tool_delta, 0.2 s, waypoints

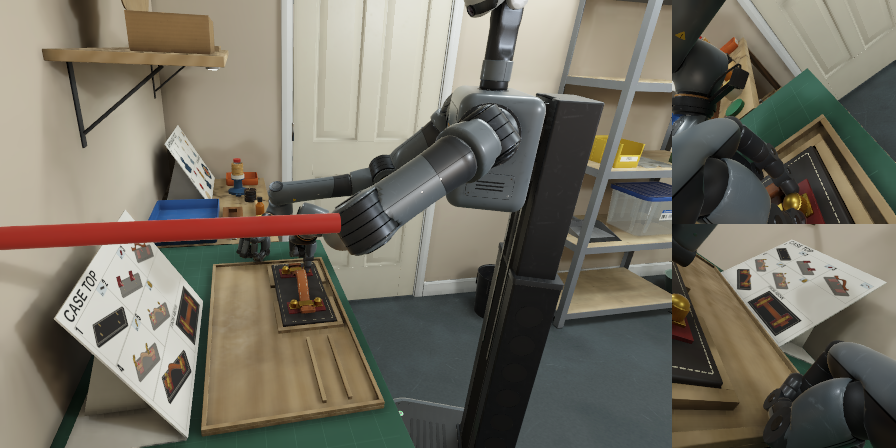R -229 610 1120, -21 91 -37, -45 -42 -79, 0, tips 35 62 81, 22 20 98, 6 44 75, -13 40 67. L -64 575 1065, -2 100 4, 30 4 -95, 4, tips 19 -32 123, 25 -60 125, 6 -45 64, -14 -42 56. Base. Camera 1440, 2 38 92, 100 -5 0

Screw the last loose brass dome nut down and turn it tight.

R502500503500500500502t493481507i505559524m500500500r500500501 L499501500500501503496t503472489i498528485m500500500r500500500 B500500500
